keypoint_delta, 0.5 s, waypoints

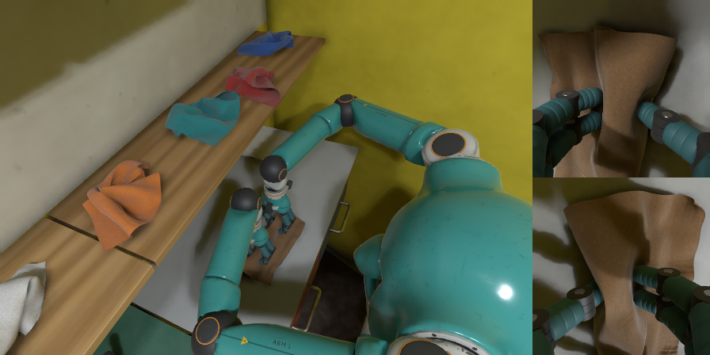R -25 807 585, 0 100 -3, 86 -1 -51, 19, tips 0 -19 145, 12 18 146, -12 18 146. L -88 807 486, 1 100 1, -87 0 49, 28, tips 0 23 145, 12 -23 146, -12 -23 147. Base. Camera 1659, -5 71 70, 100 7 0

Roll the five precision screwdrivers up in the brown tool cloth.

R500500500509500495491500506t500506498i500495499m500495499 L500500500512500493488500507t500492498i500506498m500507498 B500500500
